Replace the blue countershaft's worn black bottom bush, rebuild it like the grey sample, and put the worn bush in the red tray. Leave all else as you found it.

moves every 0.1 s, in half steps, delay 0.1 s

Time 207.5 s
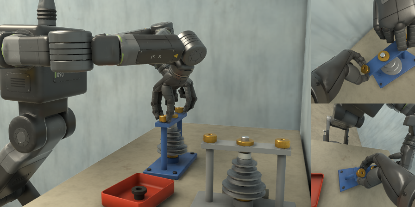C509 R507549496500600501433499574029t515524625i523568626m506568625r490540566l478539559e458501452 L521549533500600500404500527029t515475625i523432626m506431626r490460566l479461559e510483614

R498496500498452500500t501512497i500495498m500497498r500500499l500500499 L496498499500452498500t501488496i500504498m500504498r500500499l500500499
Rt502523492i499490496m500492496r500500497l501500497 L498498502t500497499i500501500m500502500r499500500l500500501
Rt502528490i498488496m499490496 Lt501490498i500505499m500504499r500500499l501500500
Rt502527490m499490496r500500497l501501497 Lt503475492i498512497m499510496r500499498l501500498
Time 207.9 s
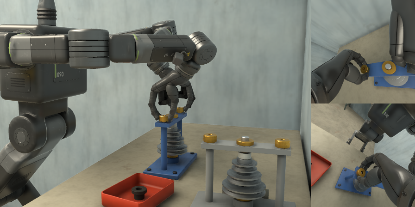C509 R507549496500600501413500549023t516528624i524565625m506565624r490540565l479539558e461500457 L520549532501600499400501496024t514473624i524434625m506434625r490460565l478461559e510484608

R496496501498504500500t502530487i498486495m500488495r500500497 L498498500502504500500t506461483i497519494m499516493r500500497
R495496503498518500500t502529489m500489496l500500498 L500498502500516500500t505465485i498516494m499514494r500500497l500500497
R495498503500538500500t502526490i499488496m500491496r500500497l500500498 L500496502500538500500t505469488i498515495m500512495r500500497
R496498501500572500500t502523492i499490497m500492497l500500498e461504446 L500498502500572500500t504475492i498511497m500509497r500500497l501500498e495502570
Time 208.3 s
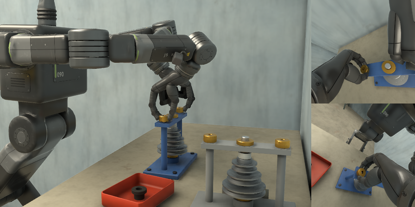C509 R507549496500600500415500553021t515529624i524565624m506565624r490540561l479540555e460500456 L520549532500600500400500500021t514471624i524436625m505436624r490460563l479460557e510483608

R497498503500600500500t503519494i499493498m500494498r500501497l500501498 L500498500500600500500t502481494i498508498m501506498r500500497l501499498
R497496503500614500500t503516495i498494499m500495499l500501498 L500498502500614500500t501486496i499506498m501503499l500499498
R498498502500614498500t503513496i499496499m500497499r500501498e425498422 L498498502500614500500t500491498i500504499m501501500r500499497l500500498e478498579
R498496502502600498500t503512497i499496499l500501499 L498498500500600500500t500493499i500503499m500501500l500500498e479468547
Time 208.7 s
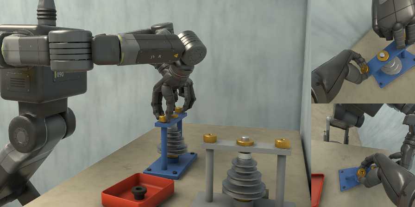C509 R507549496500600499459501591022t514528624i524565625m506565624r490541558l479541552e451501444 L520549533500600501417500556022t515472624i523435625m506435624r490460559l479460554e508485624

R498496502502586498500t502511497i499496499m500497499r499501499l500501499 L498498500498584502500t500495499i499503500m500501500l500499499e484464525
R497498503502576498500t503516495i499493498m500494498 L500498500498574502500m500501500r499499500
R497496503500572500500t503521493i498491497m500492497r499501499 L500498502498570500500t500495499r500499501l500500501
R498496502500572500500t504525491i498489496m500491496r500501499e461466475 L500498502498572500500t500496499i500502499m500500499r500499502
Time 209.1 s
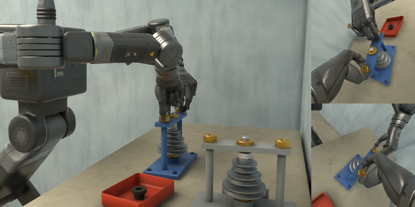C509 R507549496500600500519500598023t515528624i524565625m506566624r490542557l478542551e439498433 L520549533500600501465499593024t515473625i523434626m506434625r490459557l478459552e505480631

R498496502500572500500t504526491m499490496 L498498502498572500500t499496499m500499500r500500502l501501502
R498496502500572498500t505529489i498486496m499488495e472454488 L498498502500572500500t499497499r500501503l501501502
R500496502500572498500 L498498500500574500500t499493498i500503499m500502499
R500496502500576498500t505528490m500488496 L498498500500578500500t499488497i499507498m500505498r500500501e515532458
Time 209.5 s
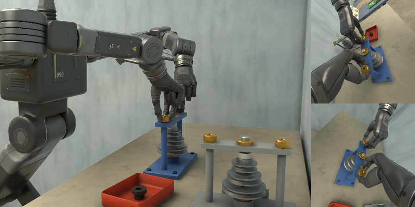C509 R506549496500600499563501577021t514529624i523565624m505565624r490543556l478542551e432491429 L521549533500600500512500599025t515473624i524434625m506433625r490459560l479460554e507489630

R498498502500578500500t504523492i499489497m500490497e502482502 L498498502500580500500t500481494i499510497m500508497r500499498l500499499
R498498502500584500500t503519494i499491498m501493498 L498496500500586500500t501475491i498513496m500511496l500499498
R500498502502590500500t503515496i499493498m501495498 L498498500500590500500t501476492r500500497
R500498502500600500500t503509498i499495499m500497499 L498496500498598498500t501478493i498512497m500510497r500499497l500499498e512510410
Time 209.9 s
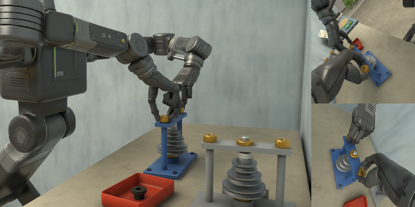C509 R506549496500600500594500534021t515529624i524565625m506565624r490543556l478542551e431486430 L521549533500600500562500578022t515471624i524435625m506435624r490458560l479459554e510495620

R500498502500610500500t503506499i499497499m500498500 L498496500498608498500t501479493i498511497m499509497l500499498
R500498502500616500500t503505499m500499500 L498498502500616498500t501481495i499509498m499507498
R498498502500618500500t502507498m500498499r500500501e584494574 L498498502502616498500t500487496i499506498m500505498r499499499e494496388
R498498502498584502500t501503500i500499500m500499500r500500501 L498498500502582498500t500494498i499503499m501502499
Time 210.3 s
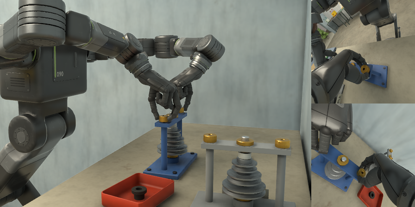C509 R507549496500600501593500464024t515527624i523565625m506566625r490543556l478542551e442485438 L521549533500600499598500518022t515472624i524435625m506435625r490457557l478458552e512498602

R498498502498534502500t500501500i501500500m499500500r500500499 L498498502502534498500t500500499i500499500m501500500r500500501l500500501
R498498502498472502500t500499500i500501500m500501500r500500499 L498498502500472498500t500501500i500499500m500499500r501501501
R498500500500420502500t500499500i500502500m500502500 L498498502500420498500t499501500i500499500m500498500e507500569
R496500499500390502500t500498500i500503500m500503500 L500498502500388498500t500501500i500498500m500497500
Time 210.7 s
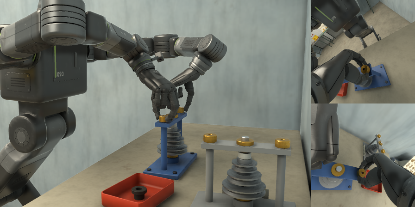C509 R507549496500600500579500439025t514526625i524566625m505567625r490542556l478542551e449485444 L520549532500600500599500490025t515474624i524434625m507434625r490457557l478458552e511497594

R496498499500380500500t500497500i500504500m500504500e420504437 L500498502500378500500t500503500i500496500m500496500e499494615
R496498499500390500500t500496500m500502500r500500501l500500501 L498496502500388500500
R498496500500404498500t500498500r500500503l500498504 L499496504500404500500r500501502l500501501
R500498500502416500500i500501500m501500500r500499503l500499503e473502484 L500498502498416500500r500502503e485482575
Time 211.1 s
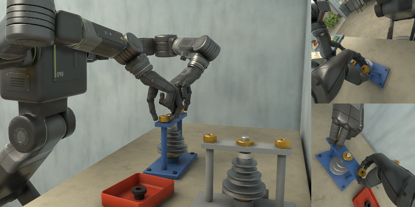C509 R506549496499600499599501511033t515523625i524570625m506571625r490542556l478542551e434485432 L520549532500600501578499562032t515477624i524430625m507430625r491458558l478458552e511496614

R500498500502420500500r500498506l501498505 L500500502498418500500r500503504l501502503
R500496500500422498500m500501500r500500504l500500503 L498498502498422500500m500499500r500502503l500501503e482460553
R500496500500422498500r500500504l500500503e505552495 L498496502498422500500r499500502
R500498500500424498500r500500502l500500502 L498496500500424500500r499500502l500500502e482438525
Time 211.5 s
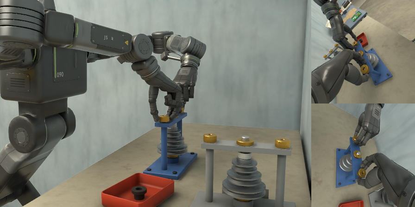C509 R506549496500600499578501563034t514522625i524571625m506571625r490541562l478540556e431487429 L521549533500600501532499595033t514477624i524429625m507429625r491461562l478460555e508491627

R496502499502426500500r500500502 L498500500500426500500r499499504l501501503
R498498502500426500500r500500502 L498496500500430500500r500499503
R498496502500430500500l501500501 L496496501500432500500l500500502e491458494
R498498502500428500500r500499501 L496498501500428500500l500500501e501496494
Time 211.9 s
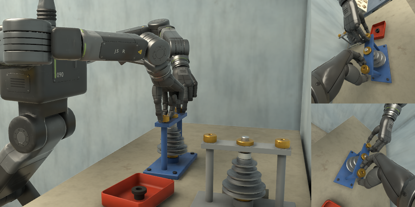C509 R507549496500600500531500595034t514522625i524571625m506571625r490541565l478540558e437498432 L521549532500600501477499597034t514477624i524429625m507429625r490460566l479461559e505477630

R500498502500426500500r500499501l501499501 L498498502498426500500e510528494
R500500502500422500500 L500498500498420500500e518552485
R500498502498408500500 L502496500498406500500e524554464
R498498500498392500500t501503500i500498500m500498500 L500498498500390500500t501498500i500502500m500501500
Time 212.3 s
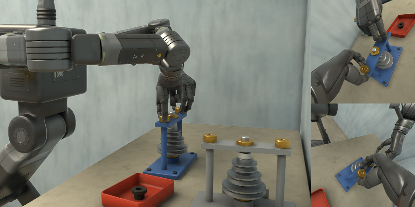C509 R507549496500600500488500599034t514522625i524571625m506571625r490540566l479539559e445501438 L520549533500600501438500578034t514477624i524429625m507429625r490460566l478461559e506482629

R498498500500382500500t501506500i500496500m500496500e577494589 L500496498500380500500t501496500i500505500m500504500
R498500500500384500500i500496500m500496500 L498498500500384498500
R498498500498424500500t500501500i500499500m500498500 L496498499500424498500t500499500m500504500
R498496502498478500500t500510497i499497499m500497499r500500499l500500499 L496498499502478498500t500496500i499501500m500501500
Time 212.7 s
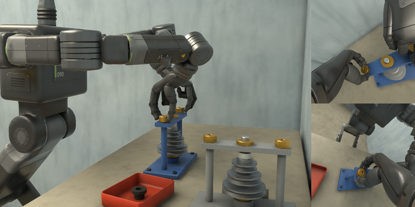C509 R507549496500600501422499563027t516526625i524568625m506568625r490540566l479539560e459500454 L521549533500600499401500512028t515475624i524433625m507432625r490460566l478461559e510486613

R498498502498542500500t501524492i499491497m500491496r500500497l500500498e483498474 L498498502502540500500t502479494i498509497m499508497r500500498l501500498e496496536
R496498501498588500500t503532487i498486495m500487494l501500497 L498498502502588500500t504463484i497518493m499515493r500500497
R496496501498614500500t504534485i498485495m500486494r500500497 L500498502500614500500t505460481i498520492m499517492r500500497l501500497e485504603
R495496503500616500500t505535484i498484495r500500497l501501497 L500496502500618500500t503463483i498519493m500516493r500500497
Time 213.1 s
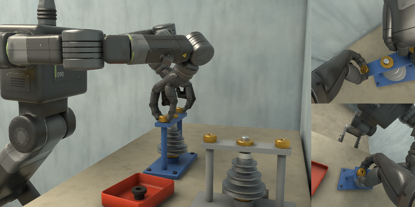C509 R507549496500600500432500574022t515529624i524565624m506565624r490540564l479539558e457500451 L520549532500600501404500527021t516472624i523435625m506435624r490460564l479461558e510486616

R497496503502606498500t506534485i498485495r500500497e428494429 L500496502498606500500t503466485i498518494m500515494r500500497l501500497e475478568
R497496503502588498500t506531487i498487496m499488495r500500497l500500498 L500496502498588500500t502471488i497515495m500513495r500500497e479456538
R497496503500580498500t505526490i498490497m499491496r500500497l500500498 L500496502498578500500t501478492i498511497m499509497r500500497l500500498e485462519
R497496503500576500500t505519493i498493498m499494497l500500498 L500496500498574502500t500486496i498507498m499506498r500499497l500500498
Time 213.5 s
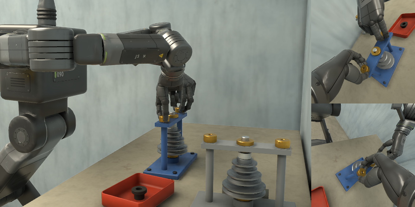C509 R507549496500600500497500600021t514529624i524565624m507566624r491540560l479540554e443500436 L520549533500600501445499584021t515471624i525436625m507435624r490460561l480461555e506482630

R497496503500574498500t505515496i498495499m500495499r500501498l500501498 L500496500498572502500t500491498i499505499m500503499l500499498e502512500
R499496504500572498500t504513496i498496499m500496499e464466478 L500498500498570500500t499493498i499504499m500502499r500499498
R497496503500574498500i499495499r499501498l500501499 L500496500500572498500t499495499i499503500m501501500l500499499
R497496503500574500500r499501499l500501499e477446493 L500496500500574500500i499503499r499499499l500499499
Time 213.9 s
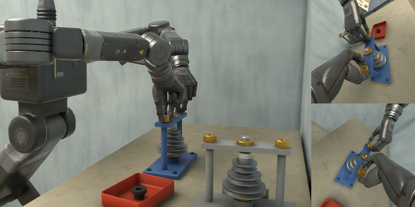C509 R507549496500600499546501589022t515529624i523566625m506566624r491541558l479540552e434495430 L520549532500600500491500600023t516473624i524435625m506434624r490459558l479460552e506483631

R497496503502576498500t503518495i499492498m500494498 L500498502500578500500t499489497i499506498m500504499r499498500l500499500
R497498503500576498500t504524491i498489496m500490496r500502499e494470501 L500498502498578500500t499485496i499508498m500505498r499498499l500499500
R497498503500580500500t504526490i498488496e505492503 L498498502500580500500t499485496m500505498r500499499
R499496504500584500500t504527490i498486496m500488496 L498496500500586500500t499483495i498509498m500507498l500499499
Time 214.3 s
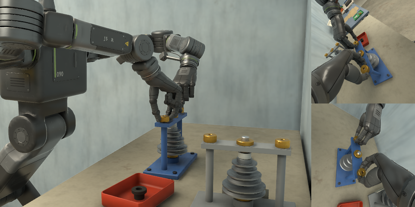C509 R506549496500600500583500555022t515529624i523566625m506566624r490542557l478541551e430487429 L521549533500600500541500591023t516472624i524435625m506434625r490457557l478459552e509492626

R499496504500590498500t505528490i498485496m500487496 L498496500502590500500t499484495e514514417
R500496502500600498500 L498498500500600500500t499485496m500506498
R500496502500610498500t504523492i499489497m499490497 L498498500500610498500t499488497i499507498m500504498e506504391
R500496502498618500500t503518495i499491498m500493498 L498498500502618498500t498490497i500506498
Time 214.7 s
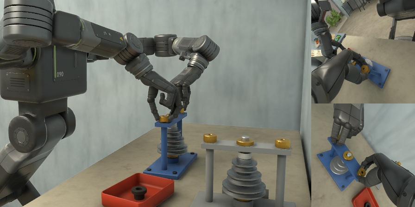C509 R506549496500600501599501487021t516529624i523566625m506565625r490543556l478541551e440485435 L521549533500600499591500542022t515472624i523435626m507435625r490457556l478458551e512497606

R500496502498612500500t503513496i499494498m500496498e582492576 L498496500502614498500t498491498i500505499m500503499e491494393
R500496502498576500500t502510498i499496499m500497499 L498496500502576500500t498492498m500503499
Rt502507498i499497499m500498499 L498496502502532500500t498490497i499506498m500504499
Rm500499500
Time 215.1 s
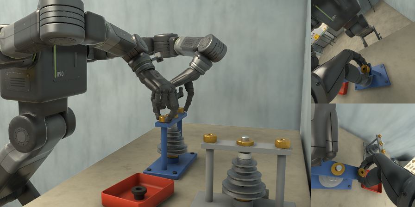C509 R507549496500600500575500433023t516528624i524566625m506566625r490543556l478541551e450484445 L521549532500600499599500483023t515472624i524435626m507434625r490457556l478458551e511496592

Lt498492498i499506498m500503499
Rt503510498i499495499m500497499 Lt499489497m499504498
Rt501505499i500498499m500498499 L498496500502498498500t500494499i499503499m500502499
R500498500500494500500t499500500i501500500m500499500 L498496500500494498500t500499500i500499500m501500500
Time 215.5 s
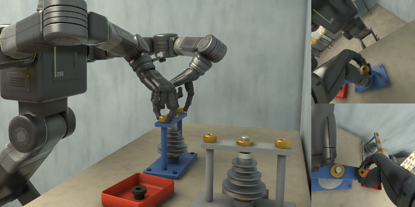C509 R506549496500600500573500431023t516528624i523566625m506566625r490543556l478541551e450484446 L521549533499600499598500480023t514472624i524435625m507434625r490457556l478458551e511496592

R500498500500468500500t500499500i500501500m500501500 L498498500500468498500t500501500m501499500
R498498502500426500500t500499500i500502500m500502500 L498498502500426500500t500502500i500499500m500498500e508504563
R498498502500392500500t500498500i499503500m500503500 L498498502500392500500t500502500i500498500m499498500
R496498499500378500500t500498500i500503500m500503500e417506432 L497498503500380500500t500502500i500498500m500497500e501498615
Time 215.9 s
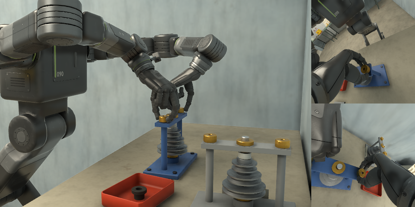C509 R507549496499600500586500449027t516526625i524567625m506567625r490543556l478541551e446485441 L521549532500600500600500503027t514474624i525433625m507432625r490457556l478458551e512497597

R496496499500386498500t500497500r500500501l500500501 L498496502498386500500t500502500i500497500m500498500
R496496499502400498500m500502500r500500503l500500503e448492468 L500496502498400500500i500497500m500498500r500501504l500500502e487482595
R498500500502412500500t499498500i500501500r500499504l500499503 L500498502498412502500t501502500i499498500l501502505
R500498500502420498500r500498506l501498505 L500498502498420502500r500503505l500501503
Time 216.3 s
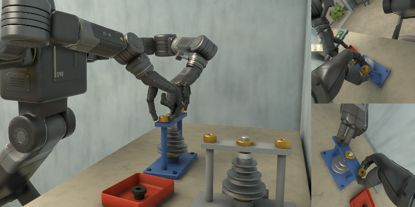C509 R506549496499600499597501524032t516523625i524570625m506570625r490543557l478541552e433486431 L521549532501600501570499571032t514476624i525430625m507430625r490458557l478458551e511495618

R500498500502422498500r500498505l500499503 L498500502498422500500r500501505l501502505e484470552
R500496500500424498500r500501503l500500503e503544495 L498498502500422500500r500501505l500500503e485446542
R500496502500426498500r500500502l500500502 L498496502500426500500r500499503l500500502
R498498502500428500500r500500502 L498496502500430500500r500500502l500500502
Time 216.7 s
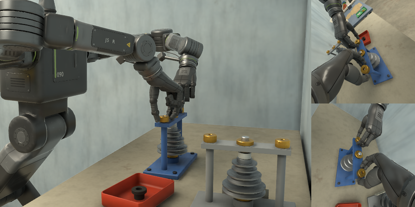C509 R507549496500600500567500574034t515522625i524571625m506571625r490541564l478540557e432492429 L521549533500600500516500599034t515478624i524429625m507429625r490460564l478460557e507485630

R498500502500428500500 L498498502500430500500e484434500
R498498502500432500500r500499501l500500501 L498498502500432500500
R498498502500430500500 L496498501500432500500l501501501e494470488
R498498500500428500500 L496498499500428500500e507516495
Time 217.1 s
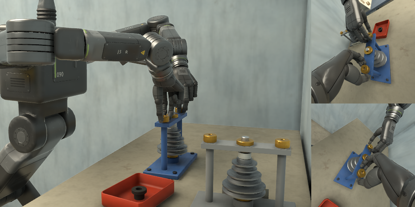C509 R507549496500600500531500595034t515522625i524571625m506571625r490541565l478540559e437497432 L521549533500600501475499597034t515478624i524429625m507429625r490460566l478460559e504476629

R498500500500426500500l501499501 L500498500498426500500e515546495
R500498502500418500500 L502498500498416500500e521554480
R500498502498400500500 L500498500500400500500e524542446
R500498502498386498500t500506500i500496500m500496500 L498496498500386500500t500496500i500505500m500504500
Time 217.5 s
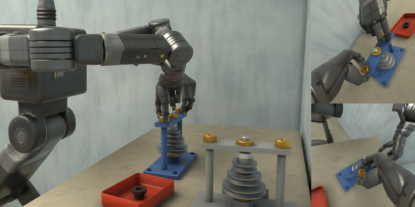C509 R506549496500600500479500598034t515522625i524571625m506571625r490540566l479539560e447501440 L520549533500600500431499572034t515478624i524429625m507429625r490460566l479461560e507482628

R498498500500380500500e570494589 L498496498500380498500
R496498499500402500500i500496500m500496500 L498496500500400498500t500496500m500504500
Rt500504499i499500500m500499500 Lm500501500
R498498502498510500500t501517495i499495499m500494498r500501498l500501498 L498498502502508500500t502482496i499508498m499507498r500500498l500500498
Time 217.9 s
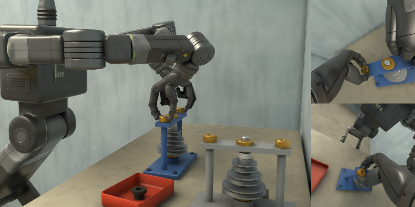C509 R507549496500600501416499554026t516526625i524567625m506567625r490540566l479539560e460500456 L521549532500600499400500501027t514475624i524434625m507433625r490460566l479461560e510484609

R498498502498566500500t502530489i499488496m500489495r500500497l500500497e467502454 L498498502502566500500t504466487i498516495m499514494r500500497
R498498502498604500500t503533486i499486495m500487494r500500497l501500497 L498498502500602500500t505460482i497520493m499517492r500500497l501500497e487504595
R496498501498618500500t504532487i498486496m500486495r500500497l501500497 L500498502500618500500t503467486i498516494m500513494r500500497
R497496503500612500500t505531488r500500497 L500498502500612500500t502472489i498515495m500512495r500500497l501499497e478488579
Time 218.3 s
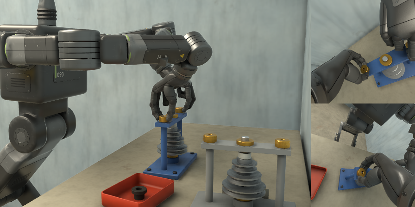C509 R507549496500600499448501585021t514529624i524565624m506565624r490540563l479539557e451501444 L520549532500600500411499545021t516471624i523435625m506435624r490460563l479461557e508485623

R497496503502598500500t504528490i498488497m499488496r500500497l500500498 L500498502498598500500t501478493i498512497m500510497r500500497e478470551
R498496502502584498500t504524491i498491497m499491496r500500497l500500498 L500498502498584500500t500485496i498509498m500507499r500500497l500500498e484468527
R498498502500578498500t504517495i499495498m500494498l500500498 L500498500498576500500t499490497i499506498m500504499r500499497l500500498
R497498503500576498500t503512497i499497499m500497499r500501497l500501498e454474467 L500498500498572500500t499493498i499505499m500503499l500500498
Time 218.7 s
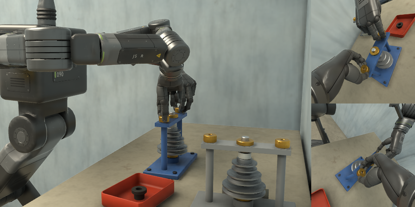C509 R507549496500600500510500600022t514528624i523565625m506565624r491540559l479539554e439499434 L520549533500600501457499590022t515472624i524435626m506435625r490460559l479460554e505480631

R497496503500572498500t503509498i500497499m500497499l500501498e461464475 L500498502500570500500t499494499i500504499m500502499l500499498
R498496502500570500500 L500498502500572500500t499495499i500503499m500501500r499499499l500499499
R498498502500572500500r499501499l500501499e472454488 L500498502500574500500l500499500
R498498502500574498500t503514496i499495499m500495498 L500498502498574500500r500499501l500500501
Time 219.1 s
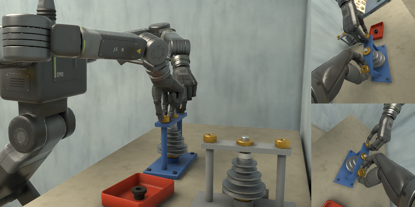C509 R507549496499600499556501583023t515528624i524566625m506566625r491541557l479540552e432492430 L520549532500600501504499600024t515473624i524435625m506435625r490459557l479459552e507488630

R497496503500576498500t504518495i498493499m500493498r499502499l500501499 L498498502498576500500i499504499m500502499
R497498503500576500500t504521494i498491498m500491497e500484502 L498498502500578500500t499491498i499506499m500504499r500499500e518534449
R497498503500582500500 L498498500500584500500t499489497i499507498m500505498r500499499l500499499
R500498502500588500500t504519494 L498498500500588500500r500499498e514516427
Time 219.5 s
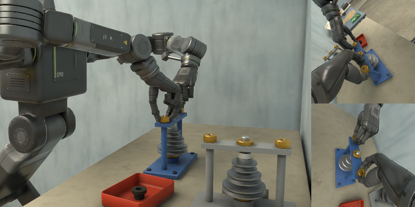C509 R506549496500600499587500550022t515529624i523566625m506566625r490543556l478542551e431486429 L520549533500600500547500588023t515473624i524435625m506434625r490458558l478459553e509494625

R500498502500596500500t503515496i499493498m500493498 L498498502500594500500l500499498
R500498502500606500500t503513496i499494498m500495498 L500498502500604498500t499490498i499505499m500503499
R500498502500616500500t502510498i499495499m500496499 L500498500500614498500t499489498i498506499m500504499e503502386
R500498502500620500500t502509498i499496499m500497499 L498498500500620498500t499489497
